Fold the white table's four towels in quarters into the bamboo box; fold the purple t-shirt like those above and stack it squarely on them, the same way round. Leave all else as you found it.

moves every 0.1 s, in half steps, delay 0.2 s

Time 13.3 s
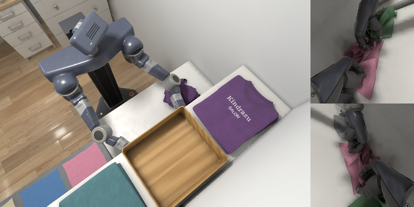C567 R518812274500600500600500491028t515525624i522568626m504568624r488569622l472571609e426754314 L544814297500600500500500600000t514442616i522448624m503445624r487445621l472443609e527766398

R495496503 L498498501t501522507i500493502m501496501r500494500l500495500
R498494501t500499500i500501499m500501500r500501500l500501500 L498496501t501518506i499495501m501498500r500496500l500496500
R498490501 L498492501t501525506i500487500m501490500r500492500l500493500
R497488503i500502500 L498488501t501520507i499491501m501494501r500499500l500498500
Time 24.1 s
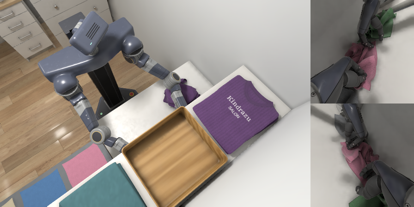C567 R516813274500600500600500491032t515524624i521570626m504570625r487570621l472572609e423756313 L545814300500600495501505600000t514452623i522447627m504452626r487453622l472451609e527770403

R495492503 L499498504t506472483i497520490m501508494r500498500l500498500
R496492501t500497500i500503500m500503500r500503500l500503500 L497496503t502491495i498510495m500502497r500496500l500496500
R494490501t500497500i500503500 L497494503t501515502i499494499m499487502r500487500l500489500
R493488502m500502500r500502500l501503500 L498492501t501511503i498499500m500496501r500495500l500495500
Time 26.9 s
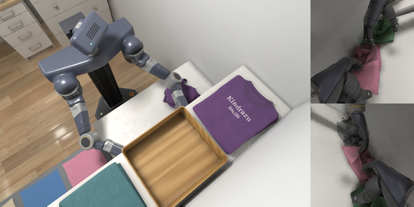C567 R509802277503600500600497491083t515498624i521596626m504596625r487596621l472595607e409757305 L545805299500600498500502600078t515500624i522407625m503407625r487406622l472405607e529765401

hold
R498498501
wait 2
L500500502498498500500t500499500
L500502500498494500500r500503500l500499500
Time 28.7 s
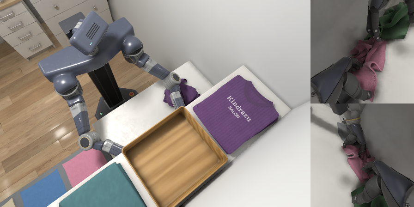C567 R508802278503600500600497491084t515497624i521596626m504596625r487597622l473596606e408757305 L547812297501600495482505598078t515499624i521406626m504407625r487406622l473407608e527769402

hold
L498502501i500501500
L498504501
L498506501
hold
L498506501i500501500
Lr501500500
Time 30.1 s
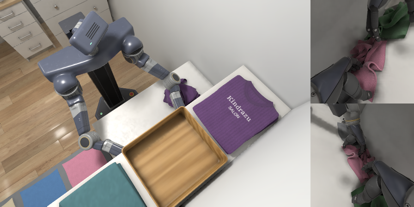C567 R508802278503600500600497491084t515497624i521596626m504596625r487597622l473596606e408757305 L547813297502600494482506598078t515500624i521407625m504407625r488406622l473407608e527769402

hold
Lt500500501
L497510503
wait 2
Lt501497500i500503500m500501500r500506500l500504501
Lt501489500i500507500m500504500
Lt501481500i500511501m500506500
Li500512501m500506500r500504500l499500500
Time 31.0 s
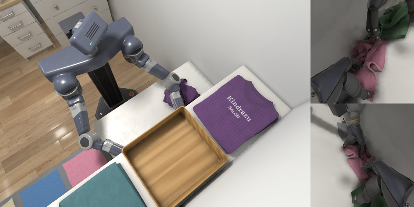C567 R508802278503600500600497491084t515497624i521596626m504596625r487597622l473596606e408757305 L547813297502600494482506598074t515497625i521407625m504408625r488410622l473412609e527769402

L499510504t500491499i500510500m500505500r500506500l499501499
L499510504i500509500m500506500r500509500l499505499
Li500509500m500506500r500509500l499506499
Lt500501500m500505500r500508500l499506498
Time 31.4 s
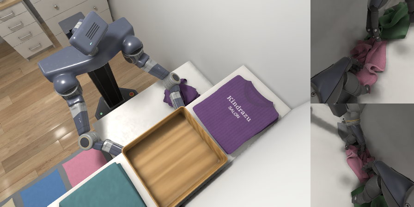C567 R508802278503600500600497491084t515497624i521596626m504596625r487597622l473596606e408757305 L547813297502600494482506598053t515483624i521414625m504416625r488417622l473417611e527769402

Lt500502500
Lm500503500r500504500l500503500
Li500506500
hold
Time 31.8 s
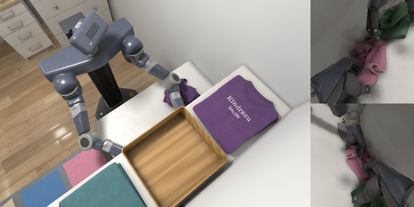C567 R508802278503600500600497491084t515497624i521596626m504596625r487597622l473596606e408757305 L547813296502600494482506598050t515484624i521417626m504421625r488426622l472424609e527769402

Lt500501500l500501500
Lt500496500i500508500m500502500r500501500
Lt501481497i500515498m500506499
Lt503465490i499524496m500511498l500501500
Lt504459484i499529493m500514497r500504500l500504500
Lt504470485i499525493m500513497r500507500l500507500
Lt502484492i500519494m501511498r500509500l500509500
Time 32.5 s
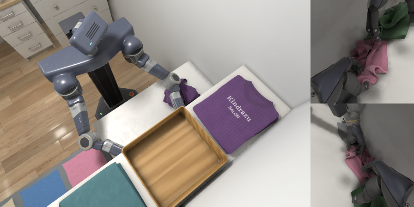C567 R508802278503600500600497491084t515497624i521596626m504596625r487597622l473596606e408757305 L547813296502600494482506598013t517459619i521432624m504431623r488427622l472425609e527769402

Lt501490496i500517495m501508499r500508500l500508500
Lt502488494i500518494m500507499r500507500l500507500
L498500501500500500500t497517510i500497503m499498504r500505500l500506500
L498500501t497516509i499498502m499497504r500505500l500506500
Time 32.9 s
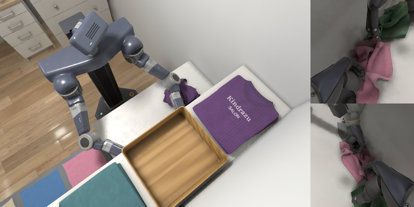C567 R508802278503600500600497491084t515497624i521596626m504596625r487597622l473596606e408757305 L547813297501600495482506598000t518447615i521441623m505444621r488437622l472436609e527769401

Lt498513508i499499502m500499504r500505500l500506500
Lt499503503i500501501m500503501r500505500l500506500
Lt500498501i500502501m500504500r500505500l501506500
Lt500496501i500503501m500505500r500506500l501506500
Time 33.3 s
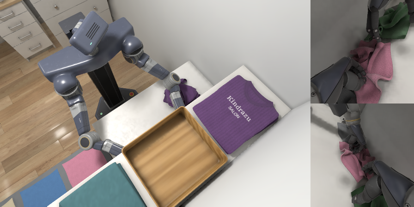C567 R508802278503600500600497491084t515497624i521596626m504596625r487597622l473596606e408757305 L547813297502600494482506598002t515460624i521442625m504444625r488444622l472443609e527769402

Lt500495500i500504500m500505500r500506500l500505500
Lt500494500i500505500m500505500r500505500
Li500506499m500505500
Lt501493498m500501499
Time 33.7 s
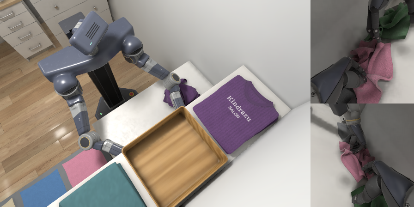C567 R508802278503600500600497491084t515497624i521596626m504596625r487597622l473596606e408757305 L547813296502600494482506598000t515458625i521444626m504448625r488450622l472449610e527769402

Lt502475490i499515495m501508497
Lt505459479i498523490m501512494
Lt507455471i497527486m502514492
Lt507458473m501514492
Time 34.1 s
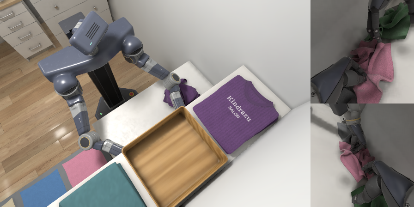C567 R508802278503600500600497491084t515497624i521596626m504596625r487597622l473596606e408757305 L547813296502600494482506598000t515452624i522447626m504452626r488453622l472451610e527769401

hold
hold
hold
hold
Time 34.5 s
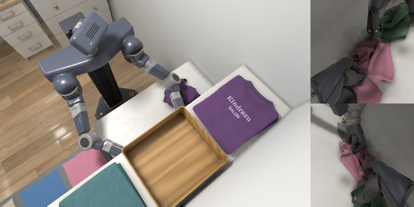C567 R508802278503600500600497491084t515497624i521596626m504596625r487597622l473596606e408757305 L547813296502600494482506598000t513447622i522447626m503453625r488453622l472451610e527769401

hold
L497504503
L497502503t507471482i497523489m502509494
L497496503t504495496i499508496m501497499r499493500l499494500
L497490503t502508502i499504499m500496500r500496500l500495500
L497484503t501519502i499493499m500489500r500490500l500486501
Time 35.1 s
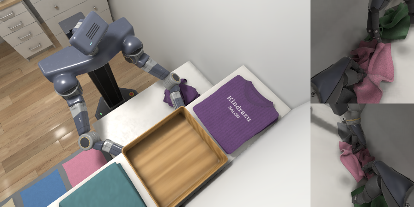C567 R508802278503600500600497491084t515497624i521596626m504596625r487597622l473596606e408758305 L547812297501600494482506598000t514446622i523446627m504453625r488451622l472450610e527769402

L497480503t500512502i498501498m500494500r500497500l501497500
L497480503t500518502i499490499m500489501r500492499l501493499
L497480503t500506501i499499500m500496501r500497500l501499499
L497484505500502500500t500511500i500491500m500489501r500490500l500490500
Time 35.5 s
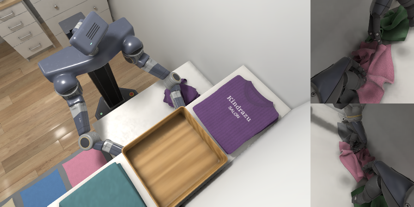C567 R508802278503600500600497491084t515497624i521596626m504596625r487597622l473596606e408757305 L546809297501600495482506598000t515460624i521444625m504446625r487444622l472441610e528768402

L497486505t500504500i500499500m500495501r500496500l500496500
L496486507502502500500t500511500i500490500m500489500r500490500l500490500
L496486509502504500500t500503500i500498500m500497500r500497500l500498500
L495488511502504500500t500510500i500491500m500490500r500490500l500490500
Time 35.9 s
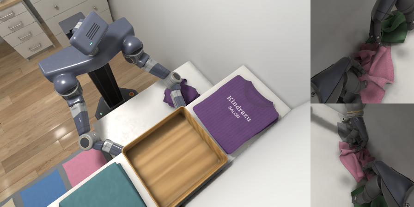C567 R508802278503600500600497491084t515497624i521596626m504596625r487597622l473596606e408757305 L546806298501600495483505598020t515471624i521435626m504435626r487435622l472433609e529767402

L495490513502504500500t500502500i500498500m500498500r500498500l500498500
L494490515502504500500t500510500i500490500m500491500r500491500l500490500
L494490517502504500500t500502500i500498500m500498500r500498500l500498500
L493490519t500510500i500491500m500490500r500490500l500491500
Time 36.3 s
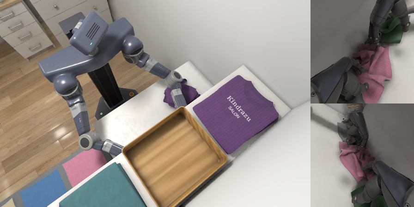C567 R508802278503600500600497491084t515497624i521596626m504596625r487597622l473596606e408757305 L545804301501600496486504599035t515478624i521428626m504428626r487428622l472425610e530767404

L493490521502504500500t500502500i500498500m500498500r500498500l500498500
L491492520t500510500i500490500m500491500r500490500l500491499
L492494523502504500500t500502500i500498500m500498500r500498500l500498499
L493496521t500509500i500491500m500491500r500491500l501494500
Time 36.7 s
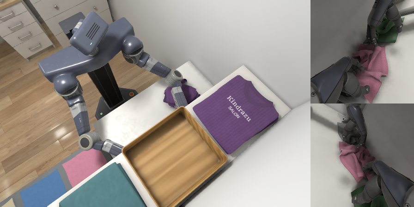C567 R508802278503600500600497491084t515497624i521596626m504596625r487597622l473596606e408757305 L544802305500600498489502599050t515485624i521421626m504421626r487420622l472418610e531768407

L493496519502502500500t500503500i500498500m500497500r500498500l500497500e505498512
L495496513502502500500t500507500i500494500m500494500r500494500l500494499
L496496507500502500500
hold
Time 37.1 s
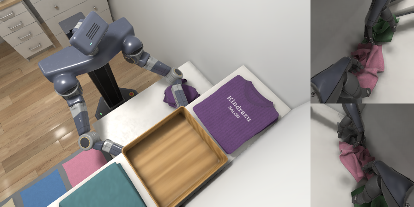C567 R508802278503600500600497491084t515497624i521596626m504596625r487597622l473596606e408758305 L543801309500600499491501600063t514492625i521414626m503414626r487413622l473413610e532768410

hold
hold
R495498503 L496498501500504500500i500497500
R493498504500502500500 L493498502500508500500t501494500i500500499m501502499r500501500l500499500
R486498505 L489498502500514500500t500499500m501501500
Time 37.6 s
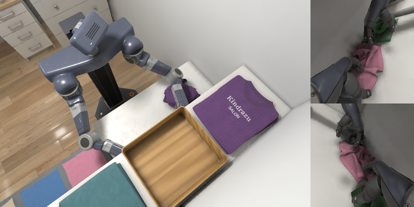C567 R508802278503600500600497491084t515497624i521596626m504596625r487597622l473596606e408758305 L542801309500600499493501600070t515496625i521411626m503411626r487411622l473411609e532768411

R482498508500504500500 L487500501500520500500t501492500i500502500m500503500r500502500l500501500
R475498510500506500500 L486500499500526500500t501480498i500510500m500507499l500501500
R468496513500506502500 L484500498500530500500t500496500i500504500m500501500r500503500l500502500
R462494513500506502500 L484500498500530500500t500506500i500501500m500499500
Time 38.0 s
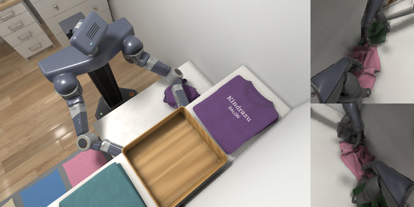C567 R504802279502600500599497488084t515497624i521596626m504596625r487597622l473596606e403759304 L540801309500600499507501600056t515486624i521414626m504415625r487412622l473411609e531768409

R460494513 L484502498498530500500t499510500i500499500m500499500r500503500l500502500
R457494514502504500500 L486504499498532500500
R455492516501506502500 L488504497500532500500t500499500i500502500m500503500r500503500l500502500
R451490515500506502500e456502495 L490504498500530500500t500492500i500503500m500502500
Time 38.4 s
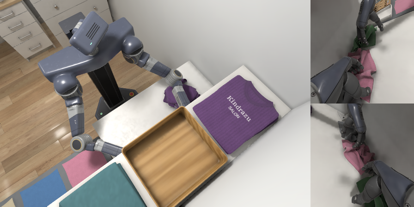C567 R497801281502600500599498485084t515497624i521596626m504596625r487597622l473596606e396761303 L537802308500600498528502596059t515490624i521416625m504415625r487415622l473413609e531767407

R449490516500506500500e453502497 L488504497500530500500t500497500m500503500r500503500l500502500
R448490518500506500500 L490504498500530500500t500493500i500504500
R448490518501506502500 L490506498500530500500t501491499i500506500m500503500l500502500
R444488517501506502500 L492508498500524498500t500502500i500501500m500501500
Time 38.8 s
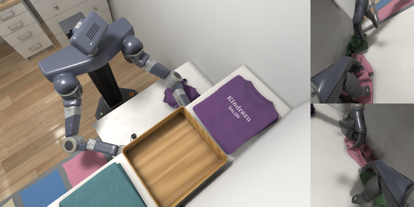C567 R485799285501600499598499479084t515497624i521596626m504596625r487597622l473596606e383763302 L535803307499600498552502585051t515485624i521419625m504418625r487418622l473416609e529765400

R440486518500506502500 L495508497500516498500i500498500
R433480521500506500500 L497512495500510500500i500497500
R429476522502506500500e440498510 L497514495500506500500
R426474523502506500500 L499516496500504500500
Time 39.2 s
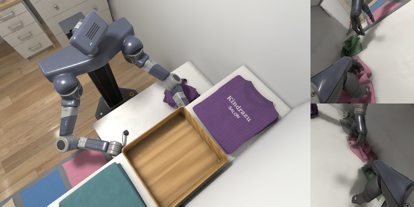C567 R471795289501600499597499475084t515497624i521596626m504596625r487597622l473596606e371765304 L534806306499600499564501577051t515486624i521420625m504420625r487419622l473417609e527763395

R426474525500508502500 L499516498
R430474526500508502500 L498514500
R432474526500506500500 L500514502
R438476526502504500500 L500514502
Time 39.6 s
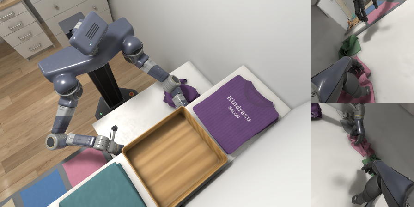C567 R455790293500600499595500469084t515497624i521596626m504596625r487597622l473596606e357765308 L534809305499600499565501576052t515487624i521420625m504419625r487419622l473417609e525763393

R449478523502504500500e461494517 L499512504
R465486518 L499508504
R479492511500502502500 L500504502
R490496506 L500502502
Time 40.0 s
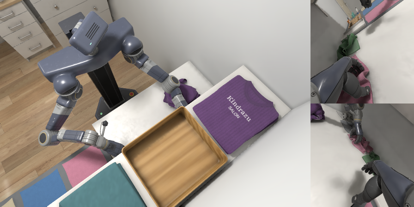C567 R444785298501600500594499466084t515497624i521596626m504596625r487597622l473596606e347765312 L534812305499600499565501576052t515487624i521420625m504419625r487419622l473417609e525764393

hold
hold
hold
hold
hold
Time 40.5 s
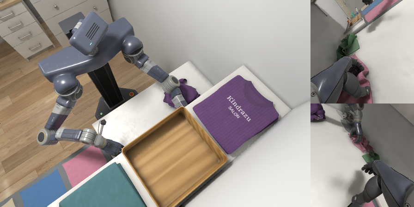C567 R442785298500600500594500466084t515497624i521596626m504596625r487597622l473596606e346765313 L534813305499600499565501576052t515487624i521420625m504419625r487419622l473417609e525764393

R501498502 L500498502
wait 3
Lt500495500i500505500m500505500r500505500l500505500
hold
Lt500495500i500505500m500505500r500505500l500505500
Lt500496500i500505500m500505500r500506500l500505500
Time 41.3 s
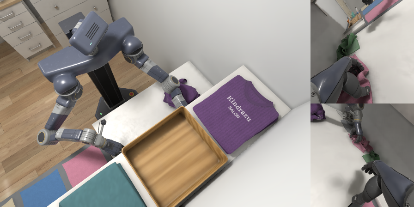C567 R443785298500600500594500466084t515497624i521596626m504596625r487597622l473596606e347765312 L534813305499600499565501576050t515486624i521421626m504420625r487420622l473419609e525764393

Lt500496500i500505500m500504500r500506500l500505500
Lt500496500i500506500m500504500r500506500l500505500
Lt500496500i500506500m500504500r500506500l500505500
Lt500496500i500506500m500504500r500506500l500505500
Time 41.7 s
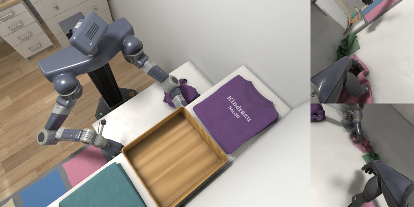C567 R443785298500600500594500466084t515497624i521596626m504596625r487597622l473596606e347765312 L534813305499600499565501576036t515479624i521429626m504428625r487429622l473426609e525764393

Lt500496500i500506500m500504500r500506500l500505500
Lt500496500i500506500m500504500r500506500l500505500
Lt500496500i500506500m500504500r500506500l500505500
Lt500495500i500506500m500504500r500506499l500505500
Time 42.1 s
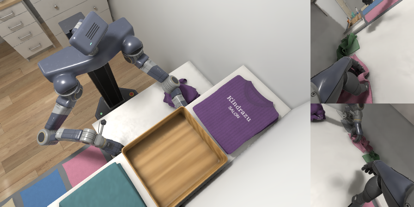C567 R443785298500600500594500466084t515497624i521596626m504596625r487597622l473596606e347765312 L534813305499600499565501576027t515475624i521435626m504432625r487435622l473432609e525764393

Lt500495500i500506500m500504500r500506499l500505500
Lt500495500i500506500m500504500r500506500l500505500
Lt500495500i500507499m500504500l500505500
Lt500495500i500507499m500505500r500505500l500505500
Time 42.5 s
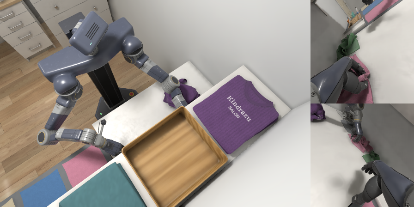C567 R443785298500600500594500466084t515497624i521596626m504596625r487597622l473596606e347765312 L534813305499600499565501576015t515470624i521442626m504437625r487443621l473438609e525764393

Lt500495500i500506499m500505500r500506500l500505500
Lt500494500i500506499m500505500r500506500l500505500
Lt500492499m500505500l500505500
Lt500496499i499503499m500505500l500505500
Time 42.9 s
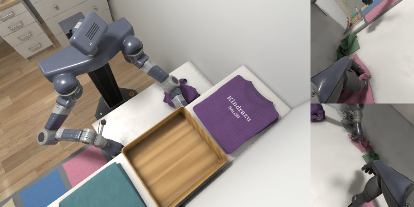C567 R443785298500600500594500466084t515497624i521596626m504596625r487597622l473596606e347765312 L534813305499600499565501576006t515467625i521448626m504444625r487450622l472445609e525764393

Lm500505500
Lm500506499
Lt500493498i500503499m500504499
Lt502476492i499511496m500504497
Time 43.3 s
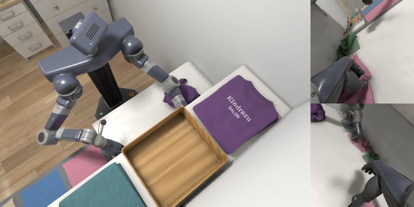C567 R443785298500600500594500466084t515497624i521596626m504596625r487597622l473596606e347765312 L534813305499600499565501576004t515468626i521449626m504448626r487453622l472450609e525764393

Lt505460482i498520491m501508495
Lt507450471i497526486m501512492
Lt507452472
hold
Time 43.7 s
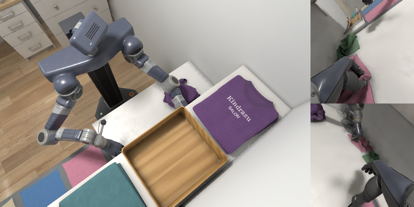C567 R443785298500600500594500466084t515497624i521596626m504596625r487597622l473596606e347765312 L534813305499600499565501576001t515466625i521451625m505449626r487453622l472451609e525764393

hold
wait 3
L492496508e506498508
L484490515
L473484526500502500500
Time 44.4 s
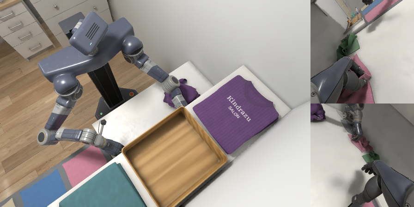C567 R443785298500600500594500466084t515497624i521596626m504596625r487597622l473596606e347765312 L534813305499600499565501576000t515465625i521450626m505448625r487453622l472451609e525764393

L460476538
L452470546500500498500
L445464548
L444460550e512512542
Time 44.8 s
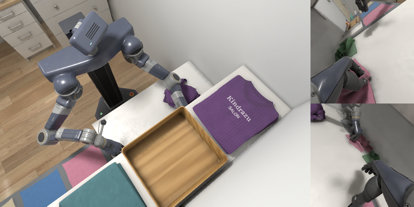C567 R443785298500600500594500466084t515497624i521596626m504596625r487597622l473596606e347765312 L525808312500600499566501575000t515465625i521450626m505448625r487453622l472451609e528769404

L447456549502500500500
L444454550
L442452552500498500500
L444450552500496500500
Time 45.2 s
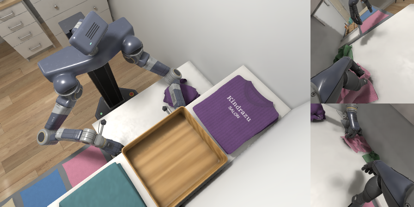C567 R443785298500600500594500466084t515497624i521596626m504596625r487597622l473596606e347765312 L515800321500600499566500576000t515465625i521450626m505448625r487453622l472451609e530771411

L444448552502496500500
L447444549501496502500e511490515
L452442544500496502500e514482512
L460440536500496500500
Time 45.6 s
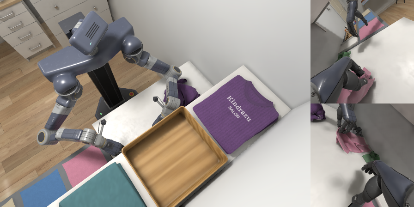C567 R443785298500600500594500466084t515497624i521596626m504596625r487597622l473596606e347765312 L502789332500600500563500577000t515465625i521450626m505448625r487453622l472451609e531773418

L469436525502496500500
L477434517502496500500
L485432511
L488428507500498500500
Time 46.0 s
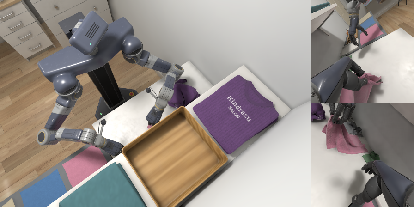C567 R443785298500600500594500466084t515497624i521596626m504596625r487597622l473596606e347765312 L494775339500600500561500580000t515465625i521450626m505448625r487453622l472451609e534768418

L488424505500496500500
L488420505500496500500e512440476
L491416504500496500500e510434476
L493414504500496500500e505436472
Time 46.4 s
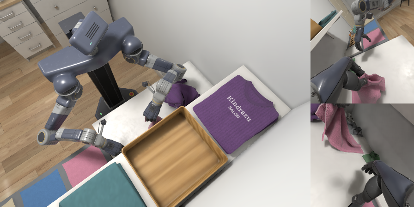C567 R443785298500600500594500466084t515497624i521596626m504596625r487597622l473596606e347765312 L491756340500600500558500581000t515464625i521450626m505448625r487453622l472451609e537754411

L495414505e500436473
L495418503500496500500e499438479
L497428503e499444485
L499450504e499460494
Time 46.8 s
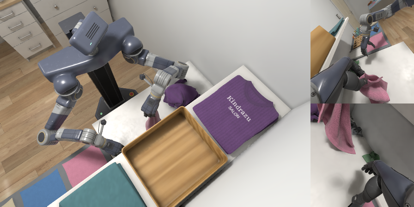C567 R443785298500600500594500466084t515497624i521596626m504596625r487597622l473596606e347765312 L490738341500600500556500583000t515464625i521450626m505448625r487453622l472451609e538740406

L500470502e500472500
L500484502e501480504
L500496502
hold
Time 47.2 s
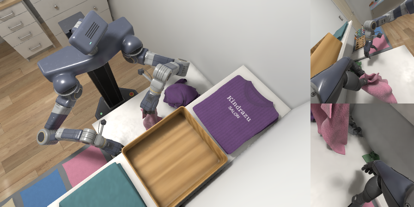C567 R443785298500600500594500466084t515497624i521596626m504596625r487597622l473596606e347765313 L490730341500600500556500583000t515464625i521450626m505448625r487453622l472451609e538733406

hold
hold
hold
hold
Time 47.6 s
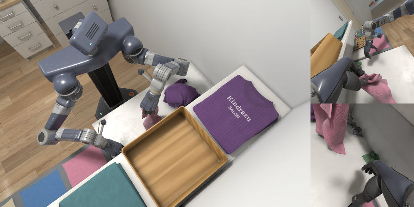C567 R443785298500600500594500466084t515497624i521596626m504596625r487597622l473596606e347765312 L490730341500600500556500583000t515464625i521450626m505448625r487453622l472451609e538732406

L501500502
L501500502500498500500
hold
L499500504
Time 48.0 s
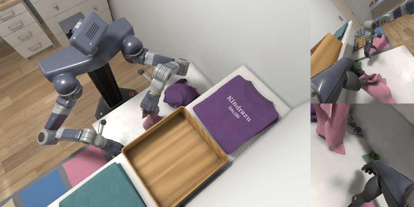C567 R443785298500600500594500466084t515497624i521596626m504596625r487597622l473596606e347765312 L490730341500600500555500583000t515464625i521450626m505448625r487453622l472451609e538733406

hold
hold
hold
hold
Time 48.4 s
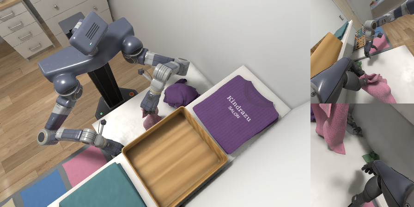C567 R443785298500600500594500466084t515497624i521596626m504596625r487597622l473596606e347765312 L490730341500600500555500584000t515464625i521450626m505448625r487453622l472451609e538733406

hold
hold
hold
hold
